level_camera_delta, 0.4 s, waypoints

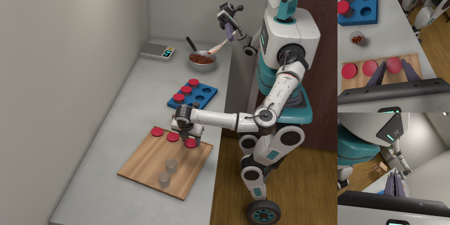R 322 800 1588, -1 19 -98, -71 -69 -13, 3. L 110 1066 1114, 18 91 38, 91 0 -42, 58. Base. Camera 1091, 1 63 78, 100 -1 0

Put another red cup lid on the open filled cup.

R500500500500500500497 L499477501500499500498 B500500500
